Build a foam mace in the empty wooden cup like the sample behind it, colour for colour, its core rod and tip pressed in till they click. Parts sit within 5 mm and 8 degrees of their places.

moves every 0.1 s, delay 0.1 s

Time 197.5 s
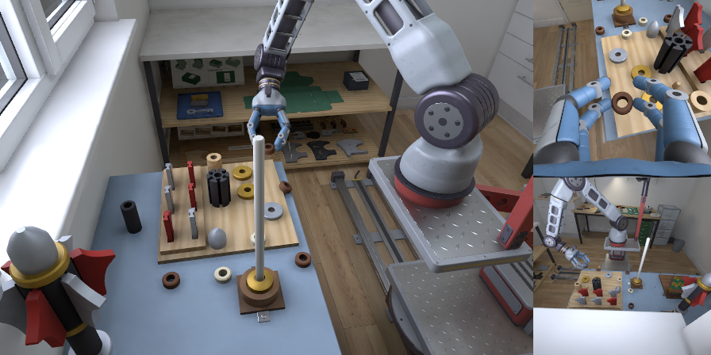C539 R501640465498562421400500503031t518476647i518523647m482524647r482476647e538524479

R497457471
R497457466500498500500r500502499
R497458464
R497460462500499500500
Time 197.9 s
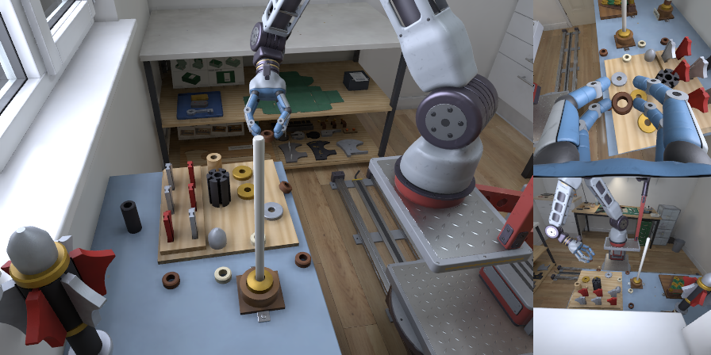C539 R500623452499562422400500501031t518476647i518523647m482524646r482476647e545511466

R497461461500499500500
R497462461
R497462461500499500500
R497462460500498500500r500502500
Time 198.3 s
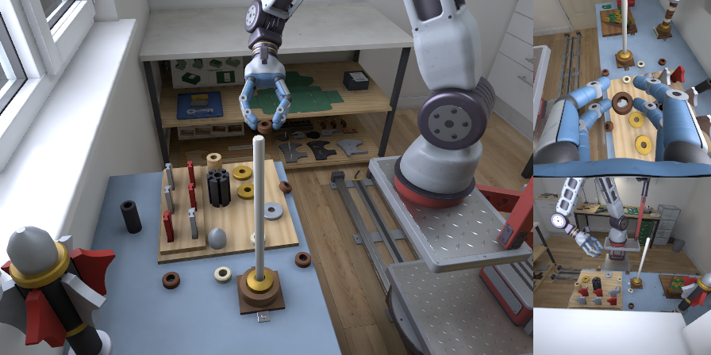C539 R499606436500563422400500499031t518476647i518523647m482524646r482476646e553500451

R497462460
R497462460500499500500
R497463460500499500500
R496463459
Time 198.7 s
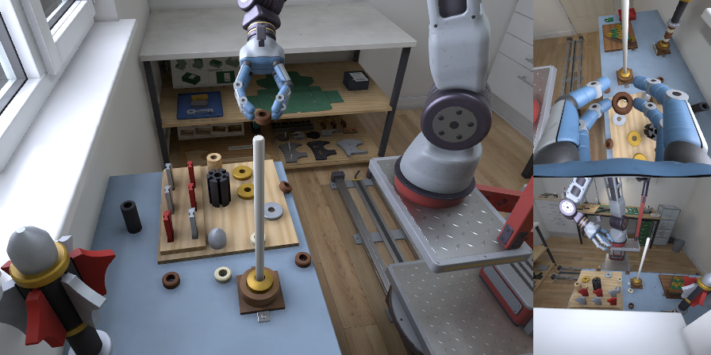C539 R498590419502564423400500497031t518476647i518523647m482524646r482476647e563493438

R497464459499499500500
R497464458500498500500
R497466458
R498468456500499500500
